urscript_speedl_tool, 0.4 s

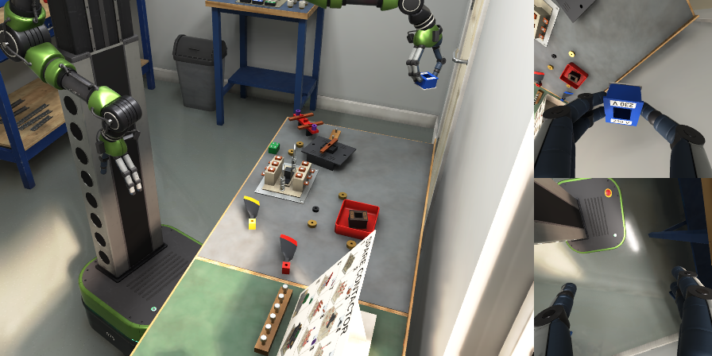R -402 842 1157, 2 100 -5, 77 -4 -64, 126, tips 0 -75 146, 12 74 147, -12 74 147. L 498 635 1428, 5 93 -36, 93 8 35, 41, tips 0 29 145, 12 -29 146, -12 -29 146. Base. Camera 1732, 1 58 81, 100 -2 0

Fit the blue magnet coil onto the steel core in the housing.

speedl(in_tool([-0.019, 0.005, 0.006, 0.00, 0.02, 0.00]), a=5) # right
rq_move(0) # right
set_thumb([0.000, 0.000, 0.000]) # right
set_index([0.000, 0.000, 0.000]) # right
set_middle([0.000, 0.000, 0.000]) # right
speedl(in_tool([-0.018, -0.019, -0.002, -0.02, 0.01, 0.00]), a=5) # left
rq_move(203) # left
set_thumb([0.000, 0.000, 0.000]) # left
set_index([0.000, 0.000, 0.000]) # left
set_middle([0.000, 0.000, 0.000]) # left
set_base([0.000, -0.008, 0.001])
